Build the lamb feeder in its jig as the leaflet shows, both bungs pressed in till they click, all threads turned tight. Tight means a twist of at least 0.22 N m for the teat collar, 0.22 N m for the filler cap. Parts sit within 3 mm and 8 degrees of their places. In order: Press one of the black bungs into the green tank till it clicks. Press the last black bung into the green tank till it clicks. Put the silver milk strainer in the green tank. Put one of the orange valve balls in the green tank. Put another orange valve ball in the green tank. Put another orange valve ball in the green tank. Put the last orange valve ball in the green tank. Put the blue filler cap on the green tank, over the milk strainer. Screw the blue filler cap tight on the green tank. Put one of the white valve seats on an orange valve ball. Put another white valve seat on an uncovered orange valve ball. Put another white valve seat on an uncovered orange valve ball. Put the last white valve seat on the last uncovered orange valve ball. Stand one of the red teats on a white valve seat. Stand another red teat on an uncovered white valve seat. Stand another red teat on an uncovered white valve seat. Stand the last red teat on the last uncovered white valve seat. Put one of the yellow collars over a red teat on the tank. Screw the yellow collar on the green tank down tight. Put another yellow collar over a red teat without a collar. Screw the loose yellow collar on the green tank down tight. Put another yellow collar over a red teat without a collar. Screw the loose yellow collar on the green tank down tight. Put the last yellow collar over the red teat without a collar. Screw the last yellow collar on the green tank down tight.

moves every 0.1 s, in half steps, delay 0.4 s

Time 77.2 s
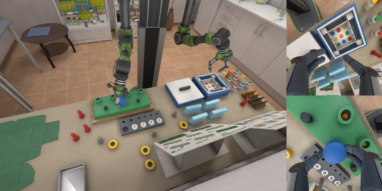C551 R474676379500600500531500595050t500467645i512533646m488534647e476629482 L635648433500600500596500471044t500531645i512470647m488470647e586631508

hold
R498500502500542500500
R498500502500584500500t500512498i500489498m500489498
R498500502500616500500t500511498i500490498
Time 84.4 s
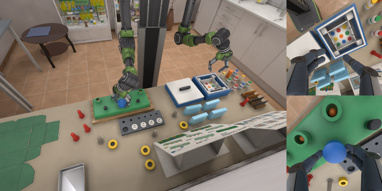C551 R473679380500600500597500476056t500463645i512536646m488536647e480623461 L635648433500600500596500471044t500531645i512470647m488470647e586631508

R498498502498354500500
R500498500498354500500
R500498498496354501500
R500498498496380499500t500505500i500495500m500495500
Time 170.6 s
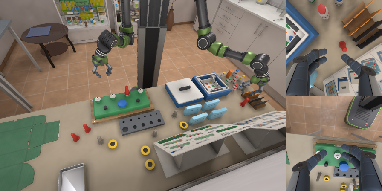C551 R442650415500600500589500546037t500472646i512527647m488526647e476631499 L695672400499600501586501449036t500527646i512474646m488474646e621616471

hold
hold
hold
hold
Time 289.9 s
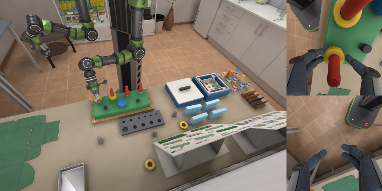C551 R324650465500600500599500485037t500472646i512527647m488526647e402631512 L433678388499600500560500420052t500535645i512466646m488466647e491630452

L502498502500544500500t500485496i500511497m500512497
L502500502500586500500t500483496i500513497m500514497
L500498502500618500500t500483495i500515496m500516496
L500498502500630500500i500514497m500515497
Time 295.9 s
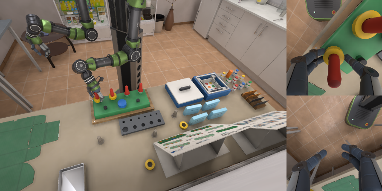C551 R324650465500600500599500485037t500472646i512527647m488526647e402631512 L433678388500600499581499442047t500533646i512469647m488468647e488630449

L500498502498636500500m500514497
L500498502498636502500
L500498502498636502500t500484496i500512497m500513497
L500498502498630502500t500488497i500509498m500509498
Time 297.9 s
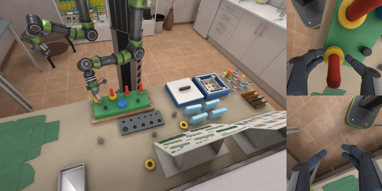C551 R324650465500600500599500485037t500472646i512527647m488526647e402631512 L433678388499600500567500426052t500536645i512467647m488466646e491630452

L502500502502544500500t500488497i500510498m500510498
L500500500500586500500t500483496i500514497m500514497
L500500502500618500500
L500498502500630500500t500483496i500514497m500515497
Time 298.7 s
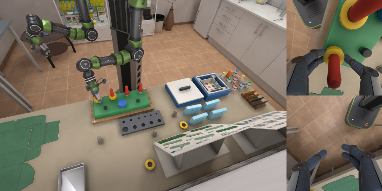C551 R324650465500600500599500485037t500472646i512527647m488526647e402631512 L433679388500600501539501408043t500531645i512471646m488470646e495631455

L498498502496594503500t500485496i500511497m500511497
hold
hold
L500498502
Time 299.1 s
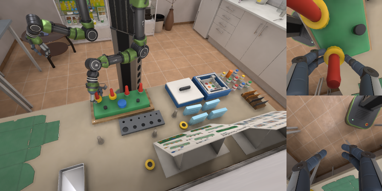C551 R324650465500600500599500485037t500472646i512527647m488526647e402631512 L433679388501600501464501407043t500531645i512472646m488470646e503630461

hold
hold
Lt500484496i500512497m500513497
L500498502500502500500t500492499i500506499m500506499
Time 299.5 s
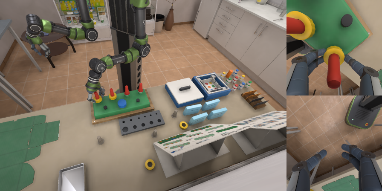C551 R325650465500600500599500485037t500472646i512527647m488526647e402631512 L433679388500600499444499417044t500531645i512471646m488470646e504630463

L501498504500504500500t500501500i500501500m500501500
Lt500502500i500499500m500498500
Lt500502500i500497500m500497500
L500500502502478500500t500502500i500497500m500497500
L502500502502436500500i500497500
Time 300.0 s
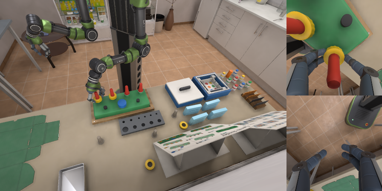C551 R324650465500600500599500485037t500472646i512527647m488526647e402631512 L433679388500600499444499417045t500532645i512471647m488470647e504630463

L502500502502396500500m500498500
L502498500498372500500i500499500m500499500
L502498500498362500500
L502498500498360500500
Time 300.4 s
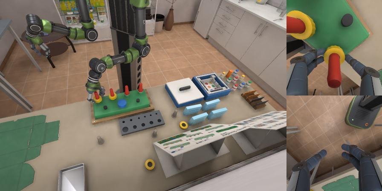C551 R324650465500600500599500485037t500472646i512527647m488526647e402631512 L433679388500600500453500412051t500535645i512468647m488467646e504630462

L500498500498360498500i500498500m500499500
L500498500500360498500
L500496500500384498500t500495500i500505500m500505500
Li500505500m500505500
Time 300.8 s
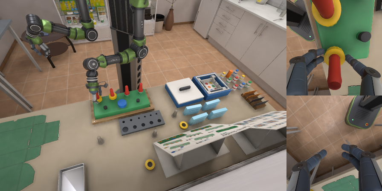C551 R324650465500600500599500485037t500472646i512527647m488526647e402631512 L433679388499600501525501403052t500536645i512467647m488466646e498631457

L502498502i500505500m500505500
Lt500497500
L502500502500522500500t500487497i500510498m500510498
L502500502500564500500t500479494i500516496m500517496
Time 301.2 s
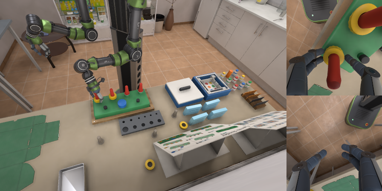C551 R324650465500600500599500485037t500472646i512527647m488526647e402631512 L433679388500600499580500440047t500533645i512469647m488468647e488630450

L502500502500604500500t500478493i500517495m500517495
L502500502500626500500t500479494i500517496m500517496
L500498502500634500500t500481495i500516496m500516496
L500498502498636500500t500482496i500514497m500515497
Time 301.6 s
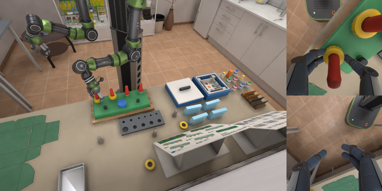C551 R324650465500600500599500485037t500472646i512527647m488526647e402631512 L433679388500600500575500433044t500531645i512470647m488469646e489630450

L500498502498638500500t500483496m500514497
L501498504498638502500t500483496i500513497m500513497
L500498502498614502500t500491498i500506499m500506499
L500498502498576502500t500499500i500499500m500499500
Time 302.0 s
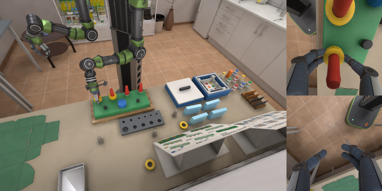C551 R324650465500600500599500485037t500472646i512527647m488526647e402631512 L433679388501600501512501401043t500531645i512471646m488470646e499631457

L500498502498538502500t500501500i500498500m500498500
Lt500502500i500497500m500497500
L502500502500480502500t500503500i500497500m500497500
L502500502500436502500
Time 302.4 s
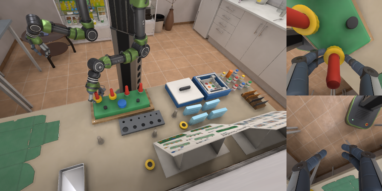C551 R324650465500600500599500485037t500472646i512527647m488526647e402631512 L433679388501600500448501415045t500532645i512470647m488470647e503630462

L502500502500396500500
L502498502500372500500
L502498500498362500500
L500496500498360500500
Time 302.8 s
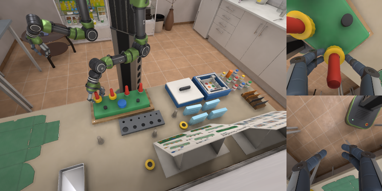C551 R324650465500600500599500485037t500472646i512527647m488526647e402631512 L433679388500600500453500412051t500535645i512467647m488467647e504630462

L500498500498360498500i500499500
L500496500500360498500i500498500m500499500
L502498500500384498500t500495500i500505500m500505500
Li500505500
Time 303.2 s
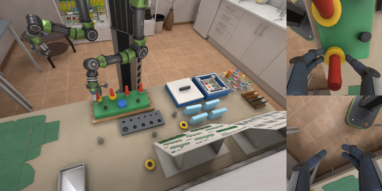C551 R324650465500600500599500485037t500472646i512527647m488526647e402631512 L433679388499600501525501403052t500536645i512467647m488466647e498631457

Lt500495500i500505500m500505500
L502498502t500496499
L502498502500522500500t500487497i500510498m500510498
L502498502500564500500t500479493i500516495m500517495
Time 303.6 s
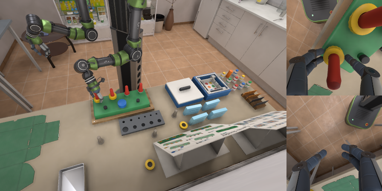C551 R324650465500600500599500485037t500472646i512527647m488526647e402631512 L433679388500600499580500440048t500533645i512469647m488468647e489630450

L500500502500604500500t500479493i500517495m500518495
L500498502500626500500t500480494
L500498502500634500500t500481495i500515497
L500498502498636500500m500516497
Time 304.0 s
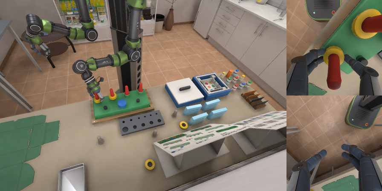C551 R324650465500600500599500485037t500472646i512527647m488526647e402631512 L433679388500600500574500433044t500531645i512470646m488469647e490630451

L500498502498636500500i500514497
L500500502498636502500t500482496m500515497
L498500502498614502500i500513497m500514497
L498498502497572505500t500483496i500512497m500513497
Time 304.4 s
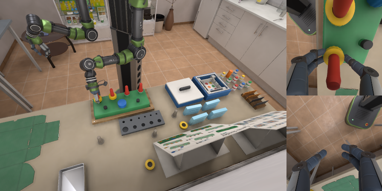C551 R325650465500600500599500485037t500472646i512527647m488526647e402631512 L433679388501600501511501401044t500531645i512471646m488470646e499631457

hold
L500498502498512502500t500484496i500511497m500512497
hold
hold
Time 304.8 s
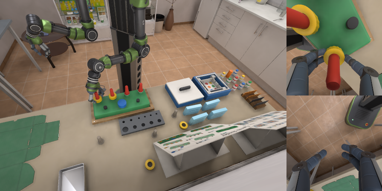C551 R324650465500600500599500485037t500472646i512527647m488526647e402631512 L433679388501600500448500414044t500531645i512471647m488470647e504630462

hold
L500498502500502500500t500488497i500509498m500509498
L501496504500504500500t500496499i500503499m500503499
Lt500501500i500499500m500499500
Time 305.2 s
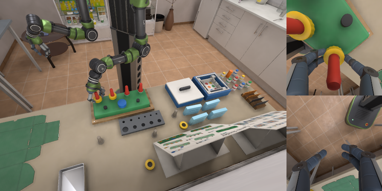C551 R324650465500600500599500485037t500472646i512527647m488526647e402631512 L433679388500600499444500417044t500531645i512471646m488470647e504630463

L501496504500496500500t500502500i500498500m500498500
L500498502500464500500t500503500i500497500m500497500
L500498502500426500500i500497500m500497500
L502500502500398500500
L502498500500386500500
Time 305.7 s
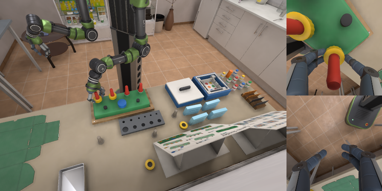C551 R324650465500600500599500485037t500472646i512527647m488526647e402631512 L433679388500600500443500418047t500533645i512470647m488469647e504630463

L502498500498382500500
L502498500498382500500i500499500
L502498500498380500500i500498500
L502498500500388498500t500496500i500504500m500504500
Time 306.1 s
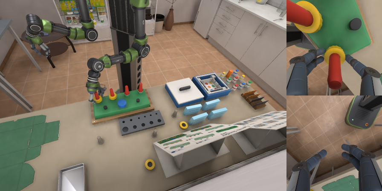C551 R324650465500600500599500485037t500472646i512527647m488526647e402631512 L433679388500600501479501402052t500536645i512467646m488466647e502630460

L500498500500420498500m500505500
Lt500496500i500505500m500505500
Lt500500501i500501500m500501500
L502498502500504500500t500491499i500506499m500507499
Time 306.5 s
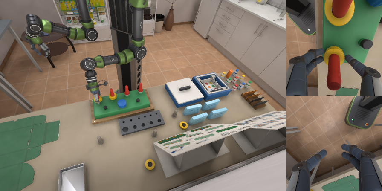C551 R324650465500600500599500485037t500472646i512527647m488526647e402631512 L433679388499600500545500411053t500536645i512466646m488466647e494631454

L502500502500540500500t500482495i500513497m500514497
L502502502500576500500t500476492i500518495m500519495
L500502502500604500500t500480494i500516496m500516496
L500500502500610500500i500516496m500517496
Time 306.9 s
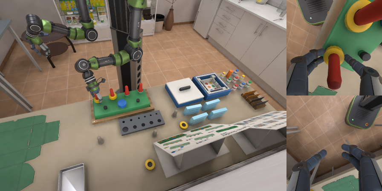C551 R324650465500600500599500485037t500472646i512527647m488526647e402631512 L433679388500600499566499425047t500533645i512469647m488468647e491630452

L500500502500582500500t500483495i500515496m500515496
L500500502498546500500t500484496i500514497m500514497
Li500513497
Lt500484496m500513497
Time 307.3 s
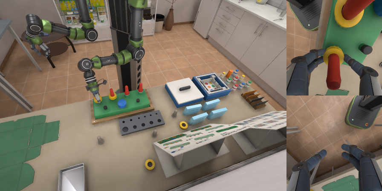C551 R324650465500600500599500485037t500472646i512527647m488526647e402631512 L433679388500600500531500405043t500530645i512471646m488469646e497631456

hold
Lt500485496
L500500502500520500500
L500500502500550500500
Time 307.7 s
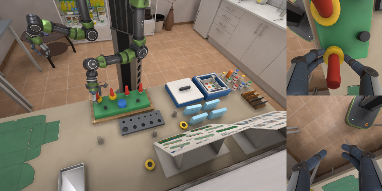C551 R324650465500600500599500485037t500472646i512527647m488526647e402631512 L433679388500600500505499400043t500531645i512471646m488470646e500631458

L500500502500580500500
L500500502500596502500
L500498502500586502500
L500498502498556502500
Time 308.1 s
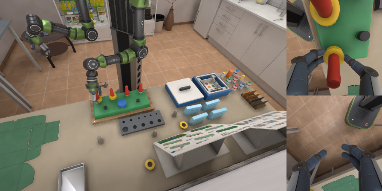C551 R324650465500600500599500485037t500472646i512527647m488526647e402631512 L433679388500600500500500400043t500531645i512471646m488470646e501630459

Lt500483495
hold
hold
hold
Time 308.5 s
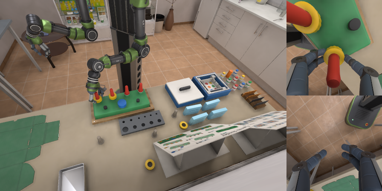C551 R324650465500600500599500485037t500472646i512527647m488526647e402631512 L433679388500600500454500411044t500531645i512471646m488470646e504630462

Lt500482495i500515496m500513497
hold
L500500502
hold
L501502504
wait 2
L500500502500508500500t500487497i500511498m500510498
L500498502t500495499i500504499m500503499
L500498502500508500500t500501500i500499500m500499500
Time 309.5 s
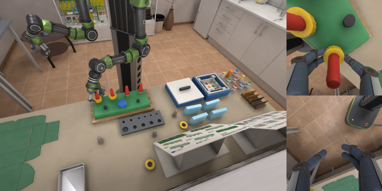C551 R324650465500600500599500485037t500472646i512527647m488526647e402631512 L433679388500600500449499414044t500531645i512470646m488470646e504630463

Lt500502500i500498500m500498500
Lt500503500i500497500m500497500
L502498502500496500500
L504500501500458500500
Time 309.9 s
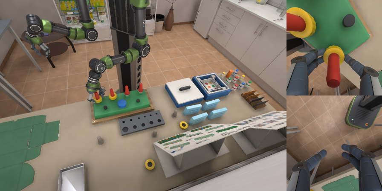C551 R324650465500600500599500485037t500472646i512527647m488526647e402631512 L433679388500600500448500415045t500532645i512470646m488469646e504630463

L502500502500416500500i500498500m500498500
L502500502500380500500
L500498500498368500500i500503500m500503500
L502496498498400498500t500500501i500505500m500505500
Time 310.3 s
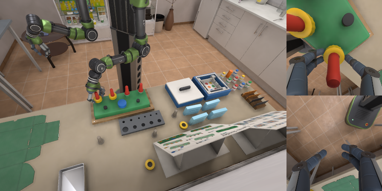C551 R324650465500600500599500485037t500472646i512527647m488526647e402631512 L432679388500600500448500415051t500535645i512467646m488467646e504630463

hold
Li500500501m500500501
L500498502500498500500t500493499i500503500m500504500
L500500502500520500500t500485497i500510498m500511498
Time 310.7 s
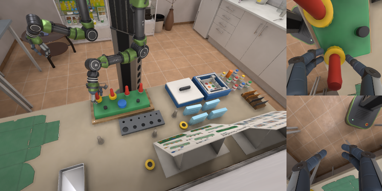C551 R324650465500600500599500485037t500472646i512527647m488526647e402631512 L433679388500600500508501400052t500535645i512467646m488467646e499631457

L500502502500540500500t500477493i500517495m500517495
L500502502500540500500m500517495
L500500502t500478494i500517496m500517496
Lt500480494m500516496
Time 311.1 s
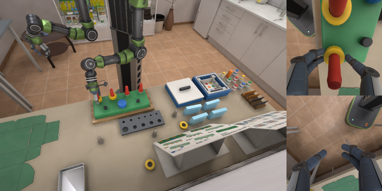C551 R324650465500600500599500485037t500472646i512527647m488526647e402631512 L433679388500600500523500403047t500533645i512470647m488469647e498631457

Lt500481495i500516496
Lt500482495m500515496
Lm500514497
Li500515497
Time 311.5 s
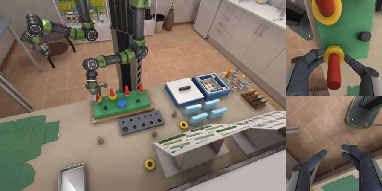C551 R324650465500600500599500485037t500472646i512527647m488526647e402631512 L433679388500600500505500400043t500531645i512471646m488471646e500631458

hold
L504500501
hold
Lt500483496
hold
Lm500514497
hold
Lt500484496
Lt500491498i500508498m500508498
Lt500499500i500501500m500501500
Lt500501500i500499500m500499500
Lt500502500i500497500m500497500
Lt500503500i500496500m500497500
Lt500506500i500493500m500493500
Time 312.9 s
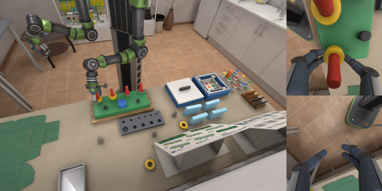C551 R324650465500600500599500485037t500472646i512527647m488526647e402631512 L433679388500600500505500400045t500532645i512470646m488470646e500631458

hold
hold
Lt500501501
hold
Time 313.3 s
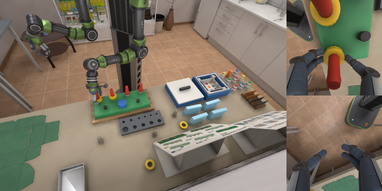C551 R324650465500600500599500485037t500472646i512527647m488526647e402631512 L433679388500600500504500400053t500536645i512466646m488466646e500631458

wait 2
L502472500
L502444500500502500500
L500408500
L504390501t500502500i500498500m500499500
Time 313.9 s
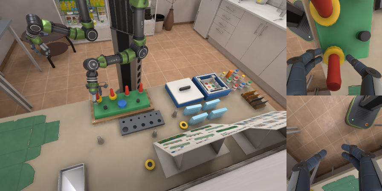C551 R324650465500600500599500485037t500472646i512527647m488526647e402631512 L433679388500600500504500400060t500539646i512462646m488462646e500631458

L525388491500496500500
L553398478500488500500
L587426464500476500500m500499500
L611452453500468500500
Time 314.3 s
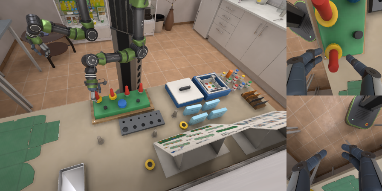C551 R324650465500600500599500485037t500472646i512527647m488526647e402631512 L433667388500600500503500400060t500539646i512462646m488462646e499631457

L627476448500462500500
L634488445500458500500
L634498443500456498500
L634508443500456498500
